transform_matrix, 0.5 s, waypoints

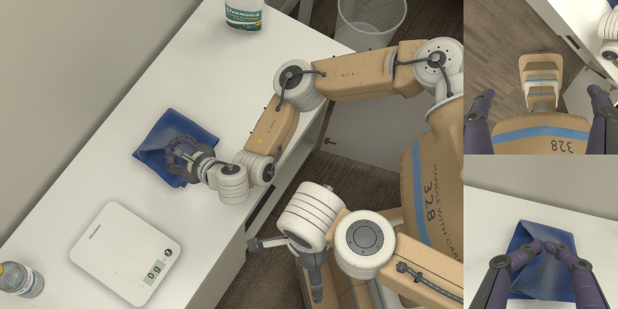R 569 -359 823, 51 -67 -54, -68 -70 22, 0, tips 0 -6 147, 0 11 148. L 362 -8 1111, -7 0 -100, 0 -100 0, 126, tips 0 75 146, 0 -74 147. Camera 490 146 1996, -5 -37 -93, -98 20 -3
right matrix: 0.525 -0.683 0.508 0.569 -0.260 -0.697 -0.668 -0.359 0.810 0.219 -0.544 0.823; gripper: 0.000; thumb: 0.000 -0.006 0.147; index: 0.000 0.011 0.148
left matrix: 0.997 0.000 -0.071 0.362 0.000 -1.000 0.002 -0.008 -0.071 -0.002 -0.997 1.111; gripper: 0.126; thumb: 0.000 0.075 0.146; index: 0.000 -0.074 0.147

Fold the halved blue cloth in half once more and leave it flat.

right matrix: 0.521 -0.678 0.518 0.551 -0.263 -0.705 -0.658 -0.372 0.812 0.207 -0.546 0.851; thumb: 0.000 0.029 0.121; index: 0.000 -0.039 0.108
left matrix: 0.998 0.000 -0.070 0.361 0.000 -1.000 0.003 -0.008 -0.070 -0.003 -0.998 1.111
